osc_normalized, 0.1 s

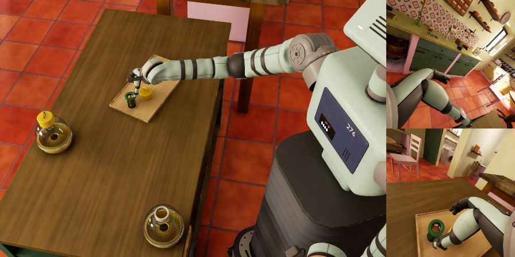R 488 -612 907, 39 -3 -92, -8 -100 0, 69, tips 13 -1 104, 18 80 105, 4 80 105. L 453 230 1129, 70 -66 -28, -60 -75 28, 81, tips 13 10 103, 18 -89 104, 3 -89 105. Base. Camera 600 435 1987, -19 -58 -79, -95 32 0

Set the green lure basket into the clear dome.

[0.021, 0.003, -0.050, 0.000, 0.000, 0.000, -0.57, 0.000, 0.034, 0.000, 0.000, -0.032, 0.000, 0.000, -0.031, 0.000, 0.000, 0.000, 0.000, 0.000, 0.000, 0.000, -1.00, 0.000, 0.000, 0.000, 0.000, 0.000, 0.000, 0.000, 0.000, 0.000, 0.000, 0.000, 0.000]
